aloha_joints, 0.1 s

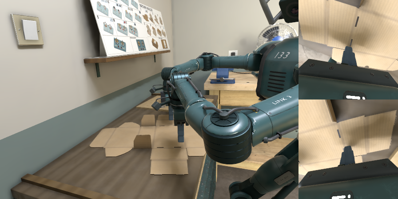R joints 90 34 -95 93 -90 85 -129, 491 -135 838, 0 1 -100, 14 -99 -1, 0. L joints 73 30 -73 105 77 -101 80, 428 89 843, 1 -1 -100, 13 -99 1, 0. Torso joints 294. Base. Camera 374 729 1165, 24 -94 -26, -97 -23 -7
[1.270, 0.517, -1.266, 1.840, 1.350, -1.769, 1.393, 0.00, 1.579, 0.586, -1.655, 1.617, -1.564, 1.478, -2.249, 0.00, 0.294, 0.000, 0.000, 0.000]

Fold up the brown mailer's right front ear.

[1.216, 0.524, -1.297, 1.960, 1.318, -1.770, 1.504, 0.00, 1.578, 0.753, -1.665, 1.764, -1.583, 1.482, -2.268, 0.01, 0.294, 0.000, 0.000, 0.000]
